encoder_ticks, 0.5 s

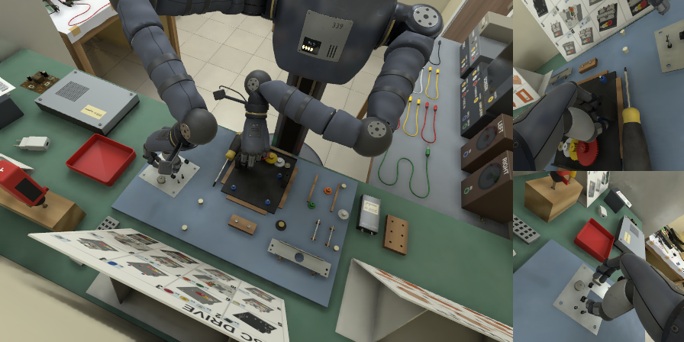R joints 105 38 -121 95 83 -101 151, 529 -306 86, -1 -1 -100, -14 -99 1, 39, tips 15 20 124, 24 74 125, 7 74 125, -10 40 66, -22 39 59. L joints 71 -6 -95 101 37 -112 116, 411 -113 34, 4 3 -100, -96 -26 -5, 7, tips 16 -34 124, 24 -56 126, 6 -56 126, -10 -43 56, -22 -42 51. Torso joints 653. Camera 869 -32 708, -54 -6 -84, -26 96 10
3242,2475,670,3125,2988,900,3770,39,15,20,124,24,74,125,7,74,125,-10,40,66,-22,39,59,2860,1977,963,3202,2465,778,3371,7,16,-34,124,24,-56,126,6,-56,126,-10,-43,56,-22,-42,51,653

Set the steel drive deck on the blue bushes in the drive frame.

3197,2461,638,3067,2953,950,3752,39,15,20,124,24,74,125,7,73,125,-10,41,65,-21,40,59,2914,1973,1000,3226,2525,747,3372,33,16,-23,124,24,-71,126,6,-72,126,-10,-40,60,-22,-41,54,654
